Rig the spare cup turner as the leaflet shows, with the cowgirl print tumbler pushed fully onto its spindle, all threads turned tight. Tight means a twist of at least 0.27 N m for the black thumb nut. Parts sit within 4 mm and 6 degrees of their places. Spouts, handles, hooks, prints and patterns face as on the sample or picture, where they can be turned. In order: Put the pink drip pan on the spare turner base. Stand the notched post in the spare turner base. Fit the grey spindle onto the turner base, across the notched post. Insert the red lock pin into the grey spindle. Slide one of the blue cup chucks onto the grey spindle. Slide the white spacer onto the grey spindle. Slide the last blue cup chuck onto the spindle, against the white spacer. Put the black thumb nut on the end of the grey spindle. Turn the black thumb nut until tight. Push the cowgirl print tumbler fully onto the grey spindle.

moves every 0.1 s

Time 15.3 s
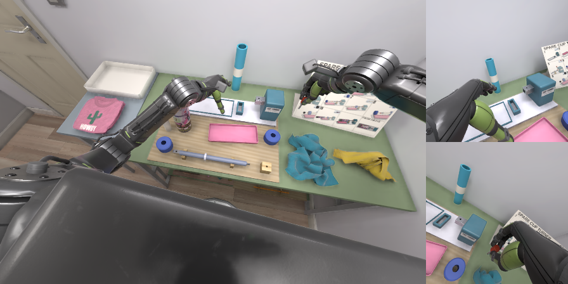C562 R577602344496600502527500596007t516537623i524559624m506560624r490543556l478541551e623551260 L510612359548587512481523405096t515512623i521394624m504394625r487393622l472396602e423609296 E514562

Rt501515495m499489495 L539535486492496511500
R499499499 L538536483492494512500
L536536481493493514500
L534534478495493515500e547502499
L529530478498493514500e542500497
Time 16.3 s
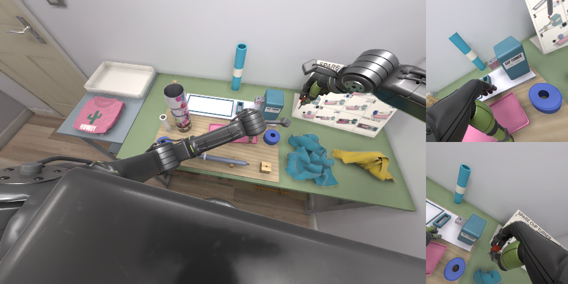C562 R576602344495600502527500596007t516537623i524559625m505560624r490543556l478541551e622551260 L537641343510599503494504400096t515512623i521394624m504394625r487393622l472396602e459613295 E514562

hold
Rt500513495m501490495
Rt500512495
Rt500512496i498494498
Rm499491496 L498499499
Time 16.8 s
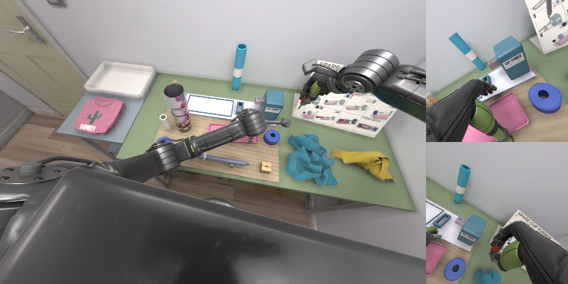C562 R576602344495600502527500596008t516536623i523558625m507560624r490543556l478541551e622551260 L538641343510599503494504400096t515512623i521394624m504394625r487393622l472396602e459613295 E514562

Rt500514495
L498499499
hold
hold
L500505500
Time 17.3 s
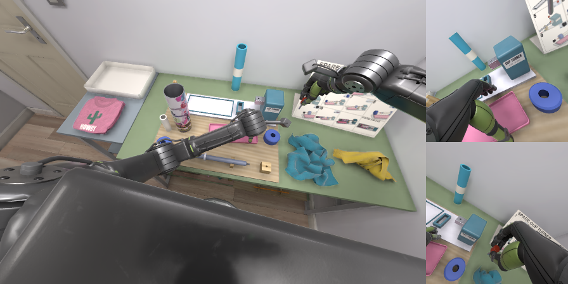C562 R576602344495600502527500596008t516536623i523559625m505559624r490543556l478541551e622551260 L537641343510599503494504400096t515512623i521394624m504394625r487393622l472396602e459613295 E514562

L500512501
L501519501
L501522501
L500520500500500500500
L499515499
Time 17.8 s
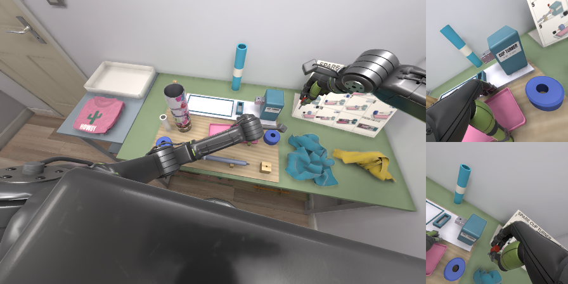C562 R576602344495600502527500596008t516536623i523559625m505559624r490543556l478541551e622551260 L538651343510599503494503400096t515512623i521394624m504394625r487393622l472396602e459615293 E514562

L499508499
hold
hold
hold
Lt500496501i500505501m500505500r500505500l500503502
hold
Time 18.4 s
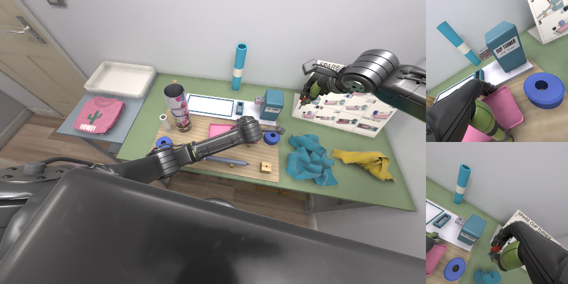C562 R576602344495600502527500596008t516536623i523559625m505559624r490543556l478541551e622551260 L538653343510599503494503400096t515510624i521397625m504396625r488396622l472397603e459615292 E514562

Li500507501m500505500r500505500l500503502
Lt500493500i500506500m500505500r500505500l500504502
Rt499514495m501491495 Lt500498500i500501500m500505500r500505500
Li500499500m500505500r500505500l500503502
Lt500493502i500504501m500501500r500501500l500504502
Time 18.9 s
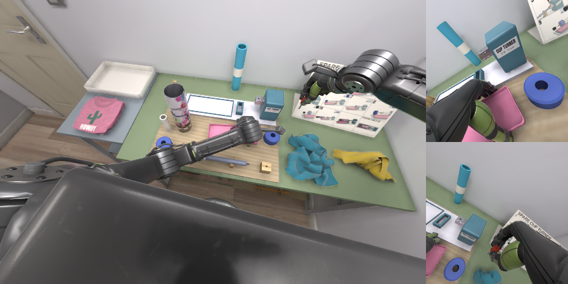C562 R576602344495600502527500596008t516536623i523559625m506560624r490543556l478541551e622551260 L538653343510599503494503400093t516509623i521400625m504402625r487402621l472402605e459615292 E514562

Lt500483503i500509501m500502500r500501500
Lt500474503i500512502m500504501r500502500
Lt499475502i500512501m500506500r500503501
L499494499r500504501
L499485499i499514502m500507500
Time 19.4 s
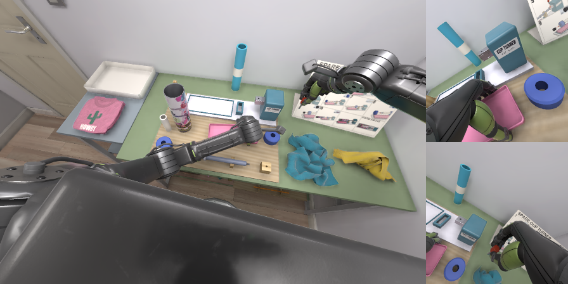C562 R576602344495600502527500596009t515536623i523559625m507560624r490543556l478541551e622551260 L538652343510599503494503400089t515505624i521401625m504401625r487400621l472405607e459615292 E514562

L498473501e501494510
L496462505e501490514
L492459512497500501500e503487518
L487463520491500501500
L482473528486500502500
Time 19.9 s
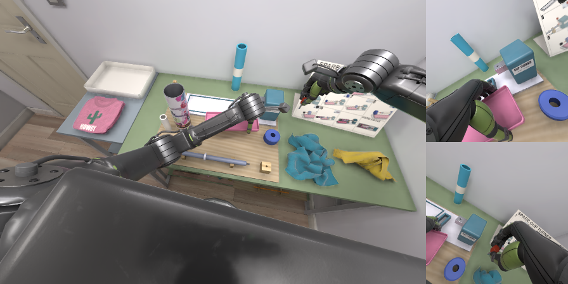C562 R576602344495600502527500596009t515536623i523559625m507560624r490543556l478541551e622551260 L535635348509600497494498400089t515505624i521401625m504401625r487401622l472405607e459610300 E514562

L478483534484500502500
L475494537485501501500
L472503540489502500500
L470510540497503499500
L470516538506504499500
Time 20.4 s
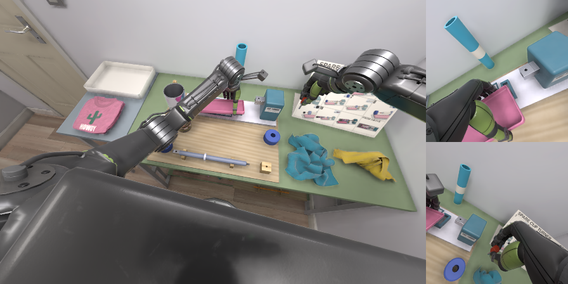C562 R576602344495600502527500596009t515536623i523559625m507560624r490543556l478541551e622551259 L520634370507597476491477403089t515505624i521401625m504401625r487401622l472405607e457601310 E514562

L472521532513505498500
L476523526516505498500
L482521518516505498500
L489517510513504498500t498478502i500514502r501504501
L494511504509502499500
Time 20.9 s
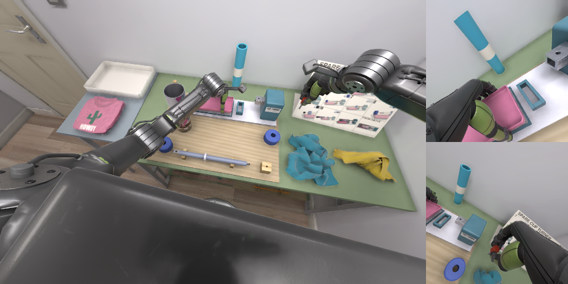C562 R577601344496600502527500596009t515536623i523559625m507560624r490543556l478541551e623551259 L511645382510600499482501402089t515505624i521401625m504401625r487400622l472405607e446605306 E514562

L498504500
L500500499
Lt500478502r501503500
hold
Rt501515495m499491496 L499498499502500500500
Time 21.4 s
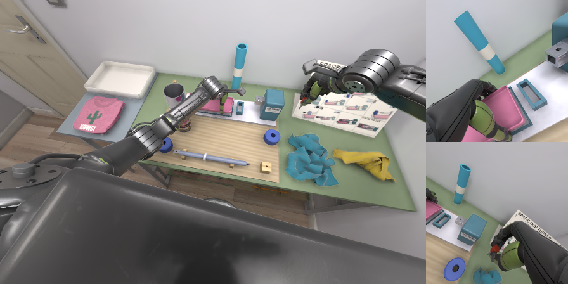C562 R576602344495600502527500596009t515536623i523559625m507560624r490543556l478541551e622551259 L511646382509600502482503402089t514506624i521401625m504401625r488400622l472405607e445606305 E514562

L500498498505500500500
L501499498505500500500
L501502498
L499503498
L496502498e497498501
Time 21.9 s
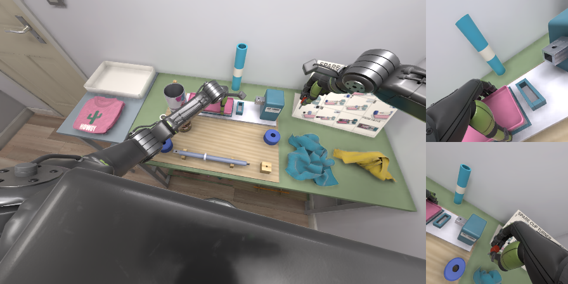C562 R576602344495600502527500596009t515536623i523559625m506560624r490543556l478541551e622551259 L511647382510599507482509402089t514506624i521401625m504401625r488400622l472405607e444608304 E514562

L496501498499500501500e498497503
L498502500497500502500
L500503500496500503500
L501502500
L500501500499500501500t501478502r500504501
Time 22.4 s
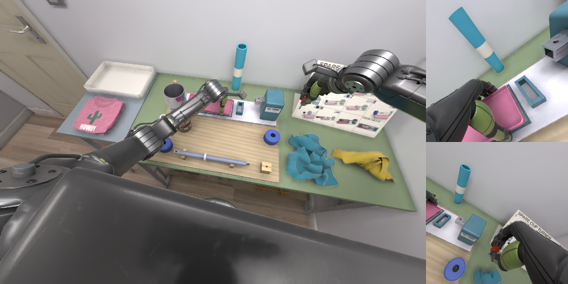C562 R576602344495600502527500596009t515536623i523559625m506560624r490543556l478541551e622551259 L511649382506600503482504402089t514506624i521401625m504401625r488400622l472405607e445606305 E514562

L499500500
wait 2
Lt501483502i500510501m500505500r500502500
Lt500494501i500503501m500502500r500501500
L499499499t500501500i500499500m500499500r500499500l500499500
L499498499t500503500i500497500m500497500r500497500l500497499
Lt500504499m500495500r500495500l500495498
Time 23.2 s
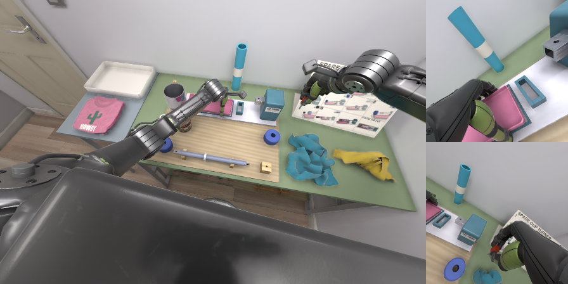C562 R576602344495600502527500596009t515536623i523559625m506560624r490543556l478541551e622551259 L511649382506600502482503402095t515509624i521399625m504399625r487398622l472404607e446606305 E514562

L499495499t500505499i500496499m500493500r500494500l500492496
L499482499t500503499i500495499m500495500l500493496
L499469500i500496499m500498500
L499476500l500497498
L499491499
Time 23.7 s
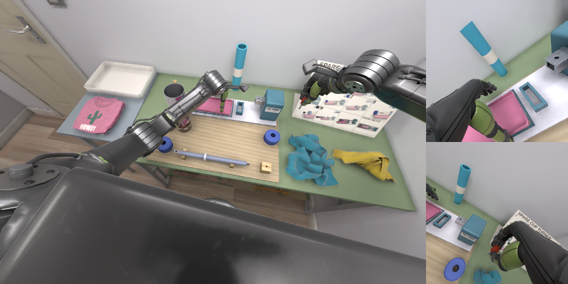C562 R576602344495600502527500596009t515536623i523559625m506560624r490543556l478541551e622551260 L511640382506600502482503402096t515512623i521394624m504393625r487393622l472399604e445604307 E514562

hold
hold
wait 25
Rt502515495i500493498m499492497
hold
hold
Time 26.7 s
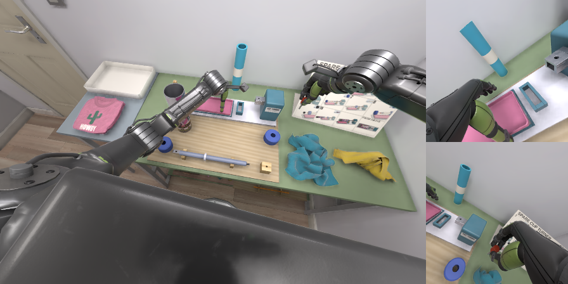C562 R576602344495600502527500596008t516536623i524559625m505560624r490543556l478541551e622551259 L511640382506600502482503402096t515512623i521394624m504393625r487393622l472397603e445604307 E514562

Rt501513495
hold
Rt500511496i498494498m500493497
Ri498495498
Rt500511496m501494497
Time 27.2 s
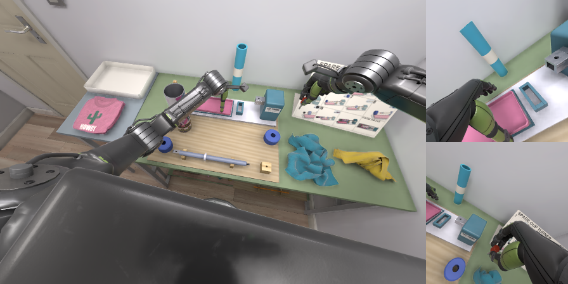C562 R576602344495600502527500596008t516536623i523559625m505559624r490543556l478541551e622551259 L511640382506600502482503402096t515512623i521394624m504393625r487393622l472397603e445604307 E514562

hold
Ri499494498
hold
Lr500501500
Li501500500m501500500r500519501l500505502
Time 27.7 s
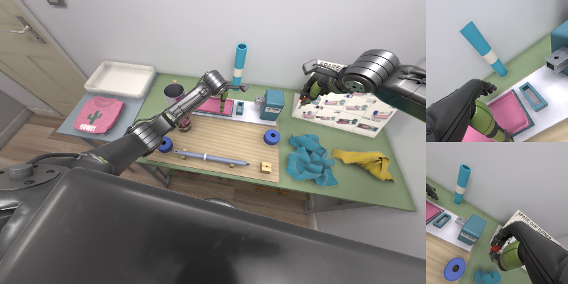C562 R576602344495600502527500596008t516536623i524559625m506560624r490543556l478541551e622551259 L511640382506600502482503402096t515512623i521394624m504393625r487393622l472397603e445604307 E514562

Li502500500m502500500r501549490l502530505
Lr502563460l506559488
Lm502500500r502545449l507557460
Li501500500r502519458l506531452
Lr501503482l502506468
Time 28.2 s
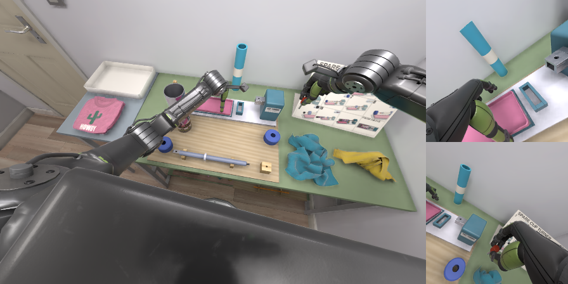C562 R576602344495600502527500596008t516536623i524559625m506560624r490543556l478541551e622551259 L511640382506600502482503402096t515512623i524394624m506393625r490460572l479462566e445604307 E514562

Lr500500496
Lr500500498l500499497
Rt500513495i499493497m499492496 Lr500500498l500500498
Lr500500498
Rt500514495 Lr500500498
Rt501516494i498493497
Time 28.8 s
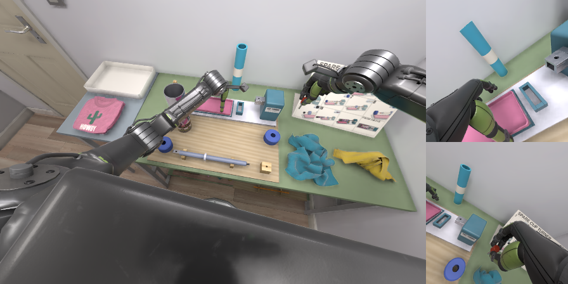C562 R576602344495600502527500596008t516536623i524559624m505559624r490543556l478541551e622551259 L511640382506600502482503402096t515512623i524394624m507393625r490460568l479461560e445604307 E514562

Rt501518493i498492497m500491496 L500496498t500485501i500514501m500510500r500500498
Rt501519493i498491497m500490496 L502489494t500483501i500516501m500512500
Ri498490497 L503479489500502500500t500485501i500514501m500512500
L502469485502506501500t500487500i500512500m500512500
L500463483503511501500t500486500i500513500m500512500
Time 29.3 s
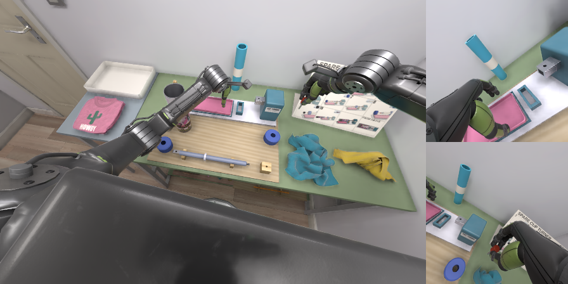C562 R576602344495600502527500596007t516537623i524559625m505559624r490543556l478541551e622551259 L512630377505600504476505403065t515492624i524414626m507410625r490460566l479461559e444604308 E514562

Rt500515494i498491497m500491496 L496463483504515502500t500487500i500511500m500512500
Rt500514495i499492497 L494465486505517502500t500489500i500512500m500512500e479490507
Rt500513495i499493497m501492496 L491469489506518501500t500491500i500510500m500512500
Rt500512496m501493497 L489471491506518501500t500493500i500505500m500512500
Ri498494498 L488474493506517501500t500498500i500504500m500505500
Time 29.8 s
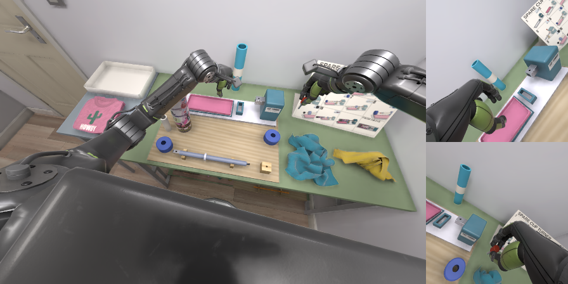C562 R577602344495600502527500596008t516536623i524558624m506559624r490543556l478541551e622551259 L509614372505599512449513415034t515477624i524429625m507427625r490460566l479461559e433600310 E514562

L486476495506516501500t500501500i500501500
Rt500513495 L484479497507517501500t501497499i500504499m500501499
L483482499508517501500t500499500i500501500m500502500
L481484501508516501500t501495499i500503499m500503499
L479486503508516501500t501489498i499505499m500505499r500500498l500500498
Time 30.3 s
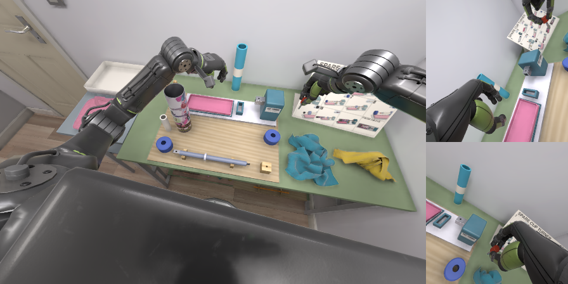C562 R577602344495600502527500596008t516536623i524559625m506560624r490543556l478541551e623551260 L500603371508596525423522440027t515474624i524433625m506431625r490460566l479461559e419594310 E514562

L479489504508516501500t500499500i500501500m500501500r500499500l501500500
L478492505509516501500t499503501i500497501m500499501l500500501
L476495507510516502500l500500501
L475497509510515502500
L474499510510515502500
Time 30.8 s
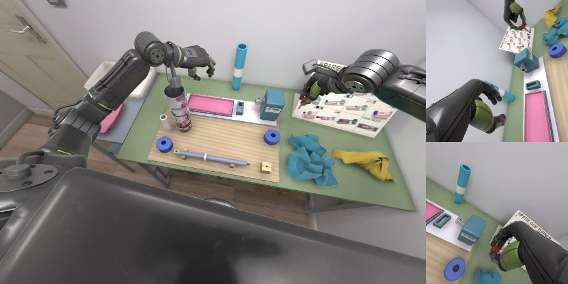C562 R577602344496600502527500596008t516536623i524559625m506560624r490543556l478541551e623551260 L488600376514591539409527469029t515475624i524431625m507431625r490460566l479461560e406589307 E514562

L473501511511514503500t500501500
L472503513512514503500
L472505514512514503500
L472508515512514504500
L472510516512514504500
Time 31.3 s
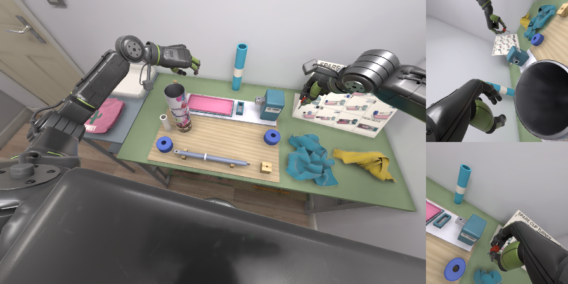C562 R577602344496600502527500596008t516536623i524559625m506560624r490543556l478541551e623551260 L473603385521582553403525500029t515475624i524431625m507431625r490460566l479461559e398586302 E514562

L471512516512514504500
L471515517512514505500
L471517518512513506500
L471519519513513506500
L472524519513513506500
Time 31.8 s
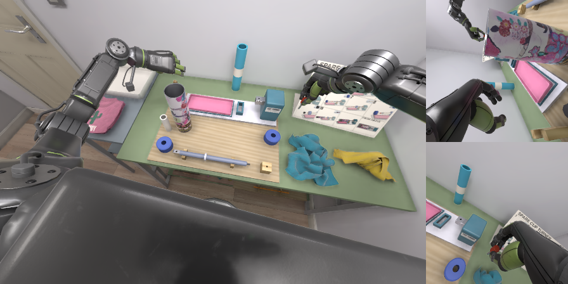C562 R577602344496600502527500596008t516536623i524559625m506560624r490543556l478541551e623551260 L459611394528573563404515525029t515475624i524431625m507431625r490460566l479461559e400588303 E514562

L474527519512513506500
L477530518512512506500
L481528515511511506500
L488523508508508505500
L494516503505505503500
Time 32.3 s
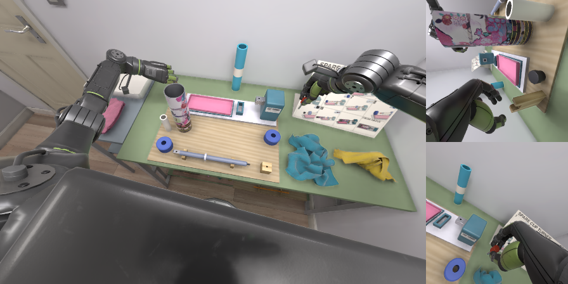C562 R577602344496600502527500596008t516536623i524559625m506560624r490543556l478541551e623551259 L448627403536563569412499547029t515475624i524431625m507431625r490460566l479461559e409588309 E514562

L497508500502502502500
hold
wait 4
L501498499
hold
hold
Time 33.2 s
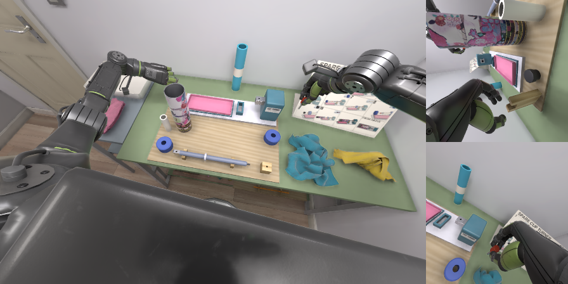C562 R577602344496600502527500596008t516536623i524559625m506560624r490543556l478541551e623551259 L448628404536562570412497548029t515475624i524431625m507431625r490460566l479461559e411588310 E514562

Rt500514495i499493497m499492496
hold
hold
Rt500515495i498493498 L501504499
Rt500516494i498492497m500491496 L501512499500501500500
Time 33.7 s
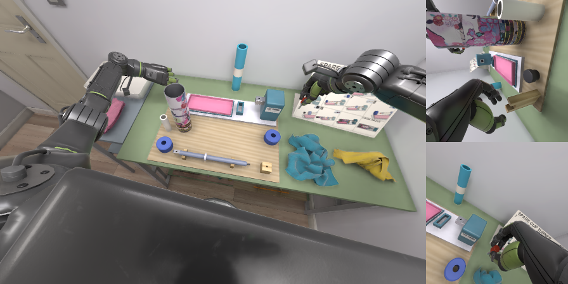C562 R577602344496600502527500596008t516536623i524559625m505559624r490543556l478541551e623551259 L448630404536562570412497548029t515475624i524431625m507431625r490460566l479461559e411588311 E514562

L500520499
L500525499500501500500
L501524499
L501518499
L500510498
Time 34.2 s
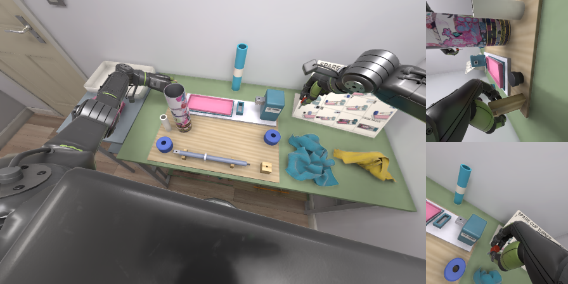C562 R577602344496600502527500596008t515536623i524558624m505559624r490543556l478541551e623551259 L448642404537562569413497549029t515475624i524431625m507431625r490460566l479461559e418588314 E514562

hold
hold
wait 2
Lt500495500i500505500m500505500
hold
Li500506500m500505500
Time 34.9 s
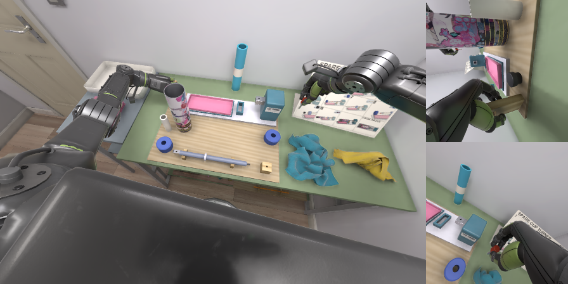C562 R577602344496600502527500596008t515536623i524558624m505559624r490543556l478541551e623551259 L448642404537562569413497549023t515472624i524434626m507434625r490460566l479461559e419588314 E514562

Lt500496500i500506500m500505500
Lt500496500i500506500m500505500
Li500506500m500505500
Lt500501500i500501500m500505500
Lt500497499i500502499m500501499
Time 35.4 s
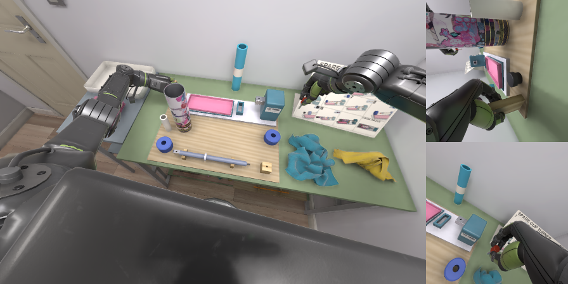C562 R577602344496600502527500596008t515536623i524558624m505559624r490543556l478541551e623551259 L448642404537562569413497549015t515470625i524440626m507440626r490460566l479461559e419588314 E514562

Lt501490497i499504498m500503498r500500498l500500499
Lt502483495i499507497m499504497r500500497l501500497
L500495499t502483495i498508497m499507497
L501486499r500500497
L504475497r500500497l501500498
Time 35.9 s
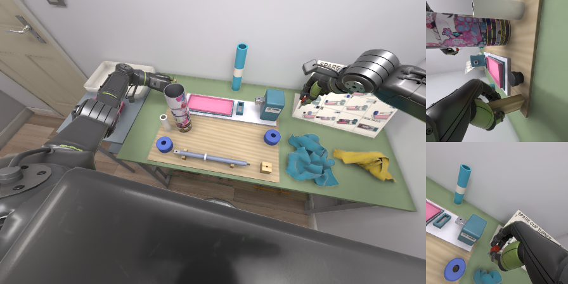C562 R577602344496600502527500596008t515536623i524558624m505559624r490543556l478541551e623551259 L448640404537562569413497549012t515468624i523441625m506440625r490460563l479461557e418588314 E514562

L511463493l500500498e477502487
L519456488499499501500r500500497l500500498
L530456484495498503500l500500498
L539461481492497505500
L545465481491496505500t501485495r500499497l500499498
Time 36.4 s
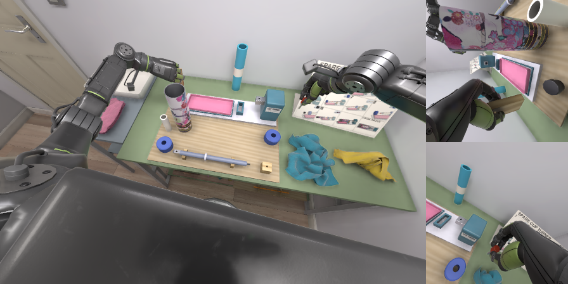C562 R577601344496600502527500596008t515536623i524558624m505559624r490543556l478541551e623551260 L460619398531568566412496546012t515468624i523441625m506441625r490460559l479461554e407587308 E514562

L547470480491495506500
L549475480491494506500
L551480479492494505500r499499499l500499499
L552485479495493503500
L553490479498493502500
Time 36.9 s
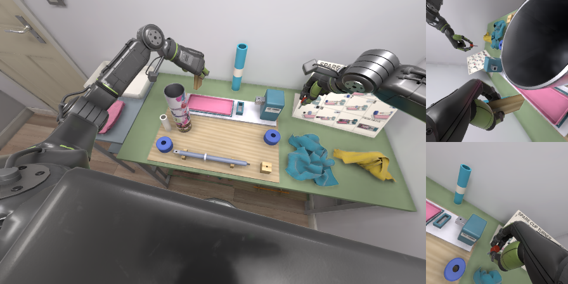C562 R577602344496600502527500596008t515536623i524558624m505559624r490543556l478541551e623551259 L486608387517580558407493537012t515468624i523441625m506440625r490458557l478459552e413584314 E514562

L554495480502493500500r500499499l500499499
L554501481506492498500
L553509482509491496500
L551515483512492494500
L549522486514492493500
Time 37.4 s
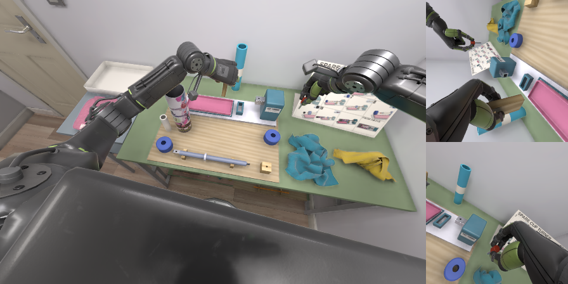C562 R576602344496600502527500596008t515536623i524558624m505559624r490543556l478541551e622551259 L515611378511571569403493522012t515468624i523441625m506440625r490458556l478458551e426592314 E514562

L543529491512493493500
L536537496507496495500
L525538500503499498500
L512532502
L502522502
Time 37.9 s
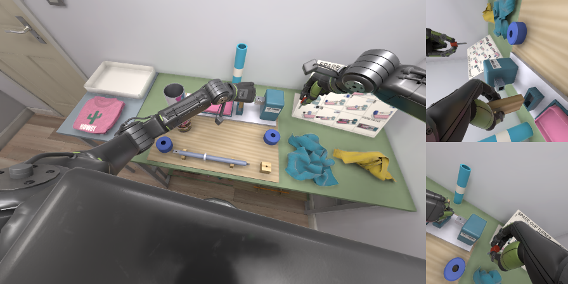C562 R576602344495600502527500596008t515536623i524558624m505559624r490543556l478541551e622551260 L532628377511562578401498515012t515468624i523441625m506440625r490458556l478458551e438604307 E514562

L498510501
hold
hold
hold
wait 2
L498499501
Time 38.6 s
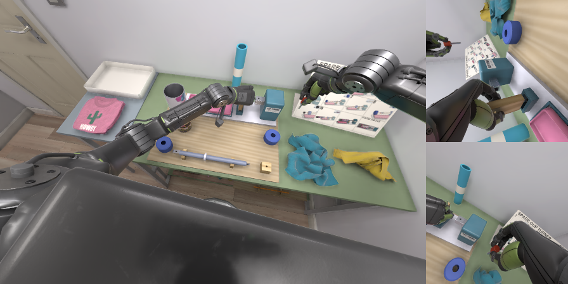C562 R576602344495600502527500596008t515536623i524558624m505559624r490543556l478541551e622551260 L532631377511562578401498515012t515468624i523441625m506440625r490458556l478458551e439605307 E514562

hold
L498498500
L498498499
hold
hold
L499500499
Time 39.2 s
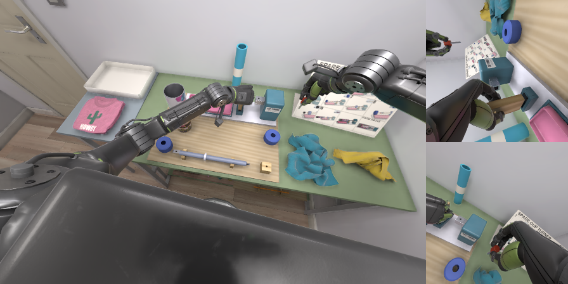C562 R576602344495600502527500596008t515536623i524558624m505559624r490543556l478541551e622551260 L531631378511562578401498515012t515468624i523441625m506440625r490458556l478458551e439604307 E514562

L499502500499500499500
L499503500
L499503499
L499504498
L499504499t500486496r500499500
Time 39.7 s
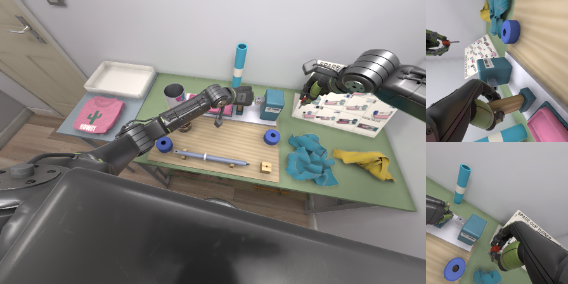C562 R576602344495600502527500596008t515536623i524558624m505559624r490543556l478541551e622551259 L531633378511563577401499515012t515468624i523441625m506440625r490458556l478458551e439605306 E514562

L499504499
L499505499
hold
hold
hold
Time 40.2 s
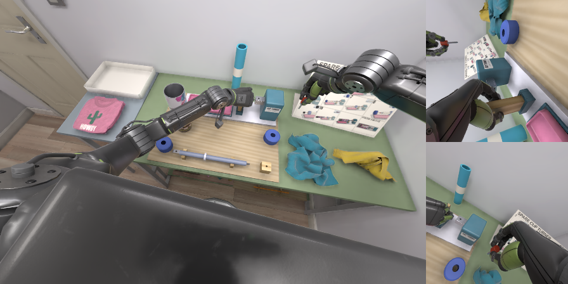C562 R576602344495600502527500596008t515536623i524558624m505559624r490543556l478541551e622551260 L532634378512562578401499516012t512467624i523441625m506440625r490457556l478458551e439605306 E514562

L498500500t503486496
L498497500500500500500
L499495499
L499493499
hold
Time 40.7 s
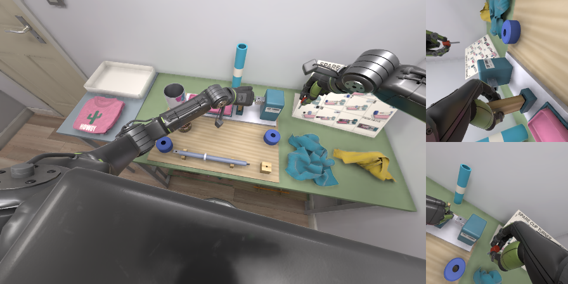C562 R576602344495600502527500596008t515536623i524558624m505559624r490543556l478541551e622551259 L532632378512562578401499516012t513468624i523441625m506440625r490457556l478458551e439605306 E514562

L499496499
L499498499
hold
hold
L499500499501499498500t503485496
L498501499501499496500
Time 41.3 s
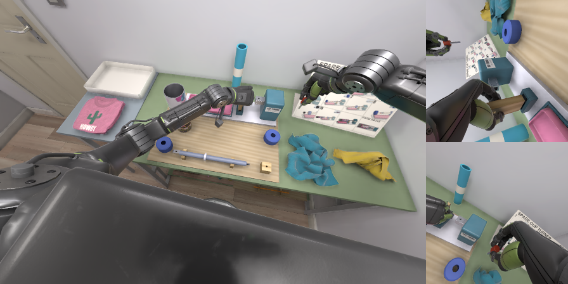C562 R576602344495600502527500596008t515536623i524558624m505559624r490543556l478541551e622551259 L532632378512562578401500515012t513468624i523441625m506440625r490457556l478458551e439605306 E514562

L498502499501499497500
L498502500
L500503499
L500503499
L499503499
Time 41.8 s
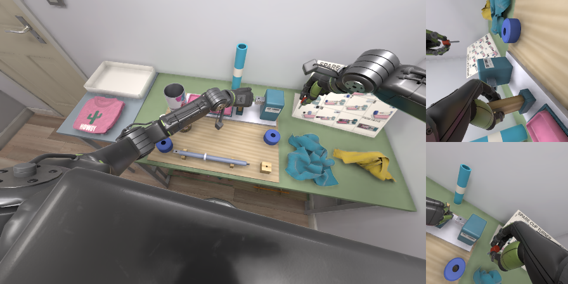C562 R576602344495600502527500596008t515536623i524558624m505559624r490543556l478541551e622551260 L532634378513561578401502514012t514468624i523441625m506440625r490457556l478458551e439606305 E514562

L499504499
hold
hold
hold
L498506499t505478492i499511497m500511495
L498510498t506475490i499512496m499513494
